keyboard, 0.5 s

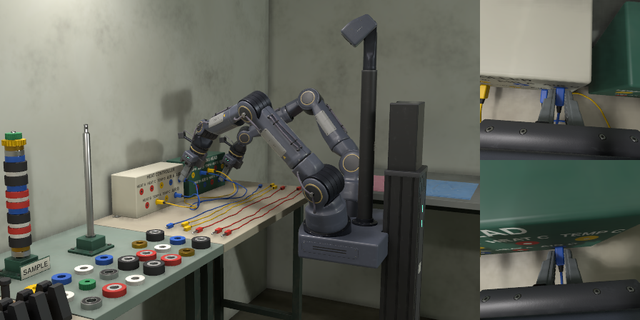R -76 481 2478, -44 87 23, 45 -1 89, 13. L -220 424 2193, -45 86 22, 45 1 89, 13. Base. Camera 526, 0 16 99, 100 0 0

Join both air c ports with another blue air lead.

R> d9 r6 s4 e1 z15 L> d9 r7 s5 z15
